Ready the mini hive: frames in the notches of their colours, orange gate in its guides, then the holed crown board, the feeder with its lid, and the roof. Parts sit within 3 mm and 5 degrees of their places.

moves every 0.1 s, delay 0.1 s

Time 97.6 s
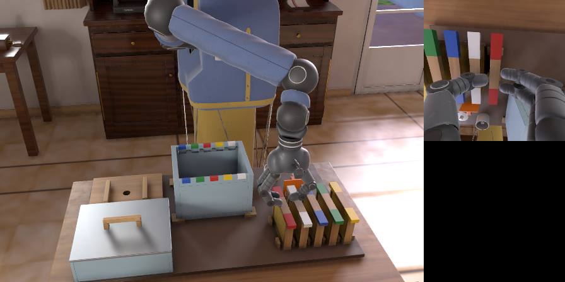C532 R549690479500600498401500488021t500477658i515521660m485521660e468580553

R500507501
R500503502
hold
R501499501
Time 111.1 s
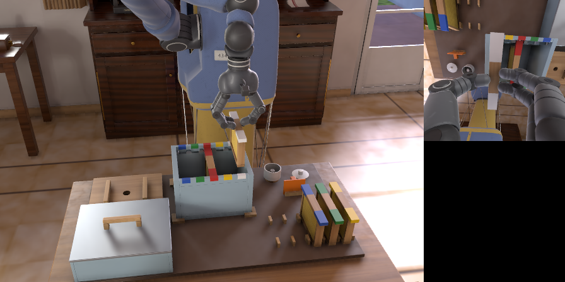C532 R518654522500600499401500487015t500481659i515518660m485518660e425547579

hold
R500508502501500501500e502503496
R500519502e502509492
R501531501502500501500e501517487
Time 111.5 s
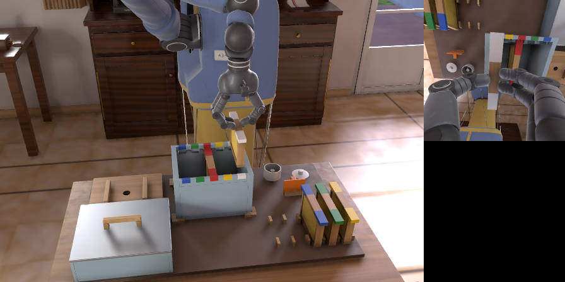C532 R518655522500600500401500487015t500481659i515518660m485518660e425547579

R500539501502500500500e501522483
R500539501502500500500
R500533501502500500500
R501525502
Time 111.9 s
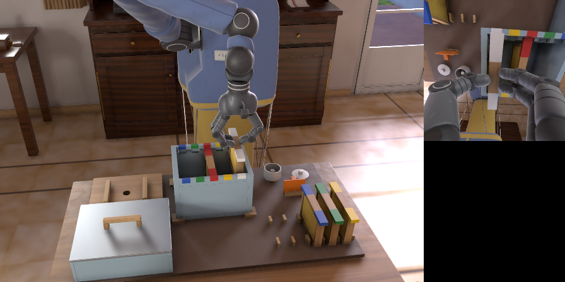C532 R517671522499600503401499487015t500481659i515518660m485518660e426555573

R501516502
R501507500
R501502499
R501502500498500500500
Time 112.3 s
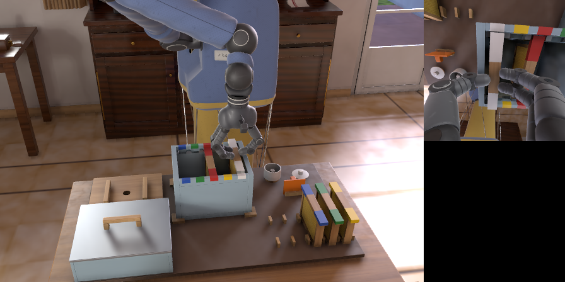C532 R517680522499600504401500487015t500481659i515518660m485518660e426560569

R501503501497500500500
R501502502497500500500
R500501502498500499500
hold
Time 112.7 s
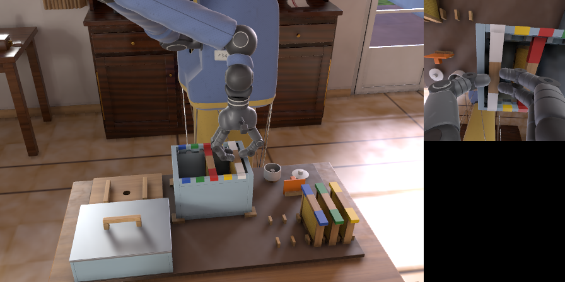C532 R518681522499600501401499487015t500481659i515518660m485518660e425560569

R501499501499500500500
hold
R501498502
Rt500503498
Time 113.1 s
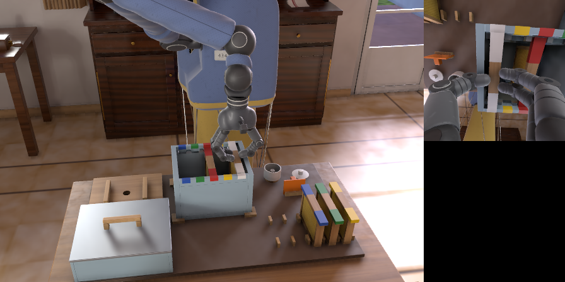C532 R518682522500600500401500487015t500481659i515518660m485518660e425561569

Rt500501500i500499500m500499500
Rt500499500i500501500m500501500
Rt500498500i500502500m500502500
hold
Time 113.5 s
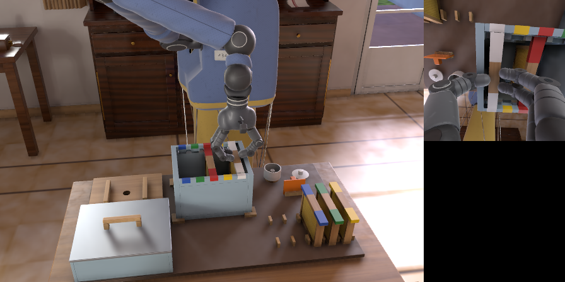C532 R517682522500600500401500487015t500481659i515518660m485518660e424561569

Rt500499500m500501500
R501499501
R502498501t500499500i500501500m500501500
R504490499499500500500
R507483497497500500500i500501500
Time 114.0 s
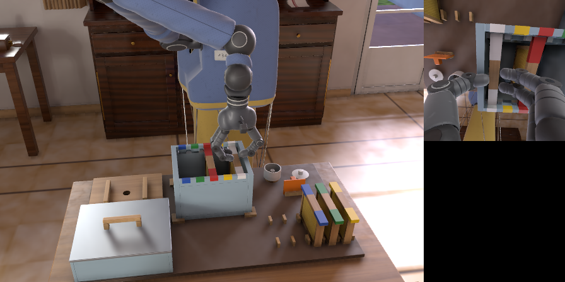C532 R518682522500600500401500487018t500479659i515520660m485520660e425561569

R514483493491500499500t500499500m500501500e505490505
R520487489485500498500e507491504
R524492487483500498500e508495501
R526496485483500497500e512498498
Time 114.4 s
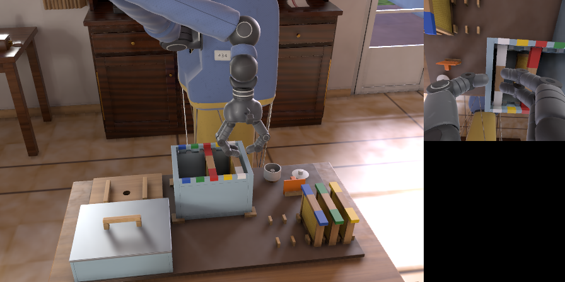C532 R523676518501599487401499487020t500478659i515521660m485521660e427556572

R530499481486500498500
R535501476490500498500
R540503473494500499500
R542504471
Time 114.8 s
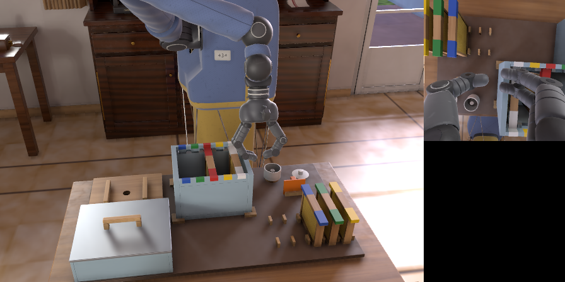C532 R536675508504595468401499487021t500478659i515521660m485521660e437556569

R543505470500500500500
R542506471502500500500e546515487
R538506473508500500500e548517488
R534506475513500501500e552522488
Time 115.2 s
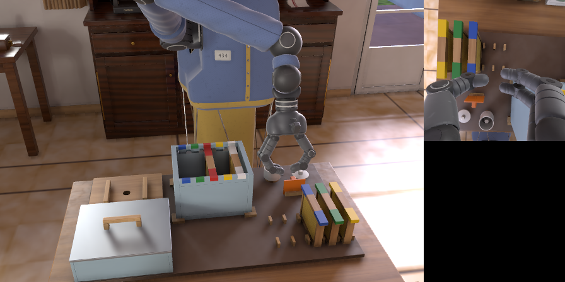C532 R554678495503595468401499488021t500478659i515521660m485521660e457561563

R531508476514500502500e555526489
R528510479512500502500
R520511487508500501500
R510511495
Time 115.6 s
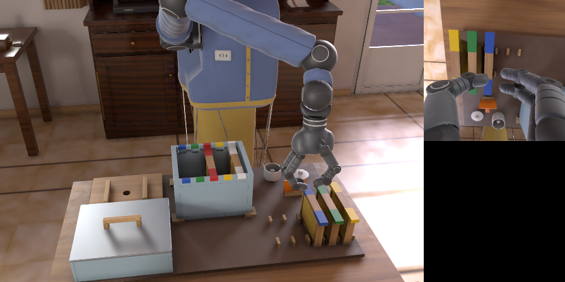C532 R568682484501599489401499488021t500478659i515521660m485521660e481570559

R503506499
R501501501
hold
hold
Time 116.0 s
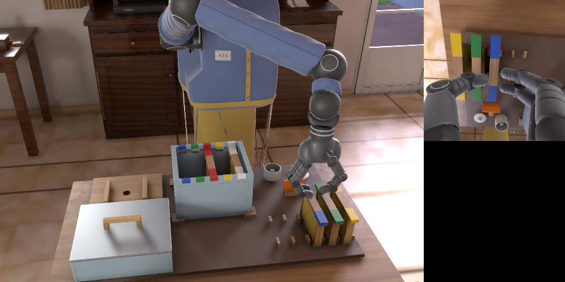C532 R570686482501600491401500488021t500478659i515521660m485521660e485574558

R501505500503500500500
R501510500505500501500
R502513500505500501500
R502513500505499500500
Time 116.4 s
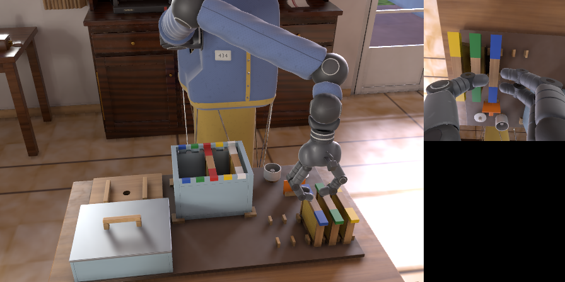C532 R570687482501600494401500488021t500478659i515521660m485521660e487576557

R500511500
R500508501
R500504502
hold
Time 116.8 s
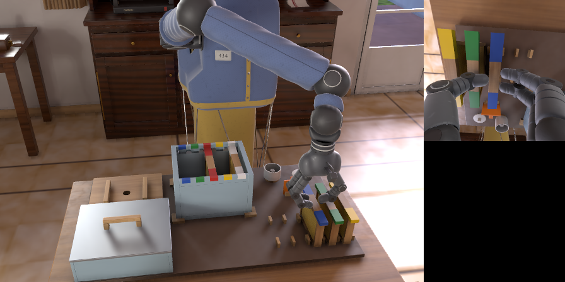C532 R570694482500600500401500487021t500478659i515521660m485521660e489581556

hold
Rt500504501i500495500m500496500
R501500501t500505501m500495500
Ri500495500m500495500
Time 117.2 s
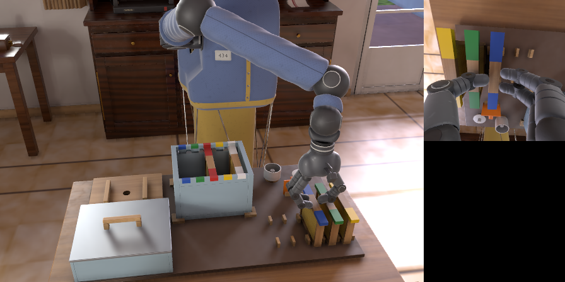C532 R570694482501600500401501487019t500479658i515520660m485520660e489581555

Rt500499500i500499499m500499500
Rt500501499i500498499m500499499
Rt500502497i500497498m500498498
Rt500503498i500498499
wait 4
R501499501
hold
R501498501
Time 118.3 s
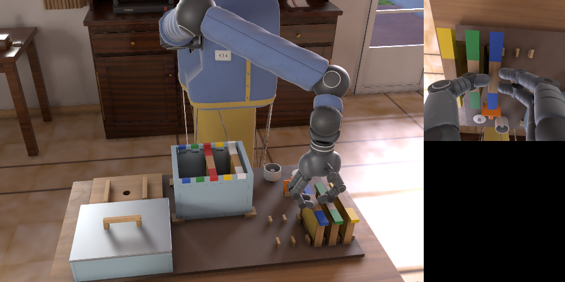C532 R571694482501600500401501487015t500480658i515517660m485517660e489581555

R500497501
R500495501
R501489502
R501482502
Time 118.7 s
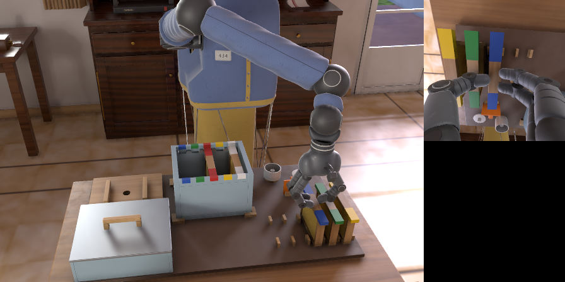C532 R570693482500600500401500487015t500480658i515518660m485518660e489580556

R500474502
R498468502
R494461504
R488456506
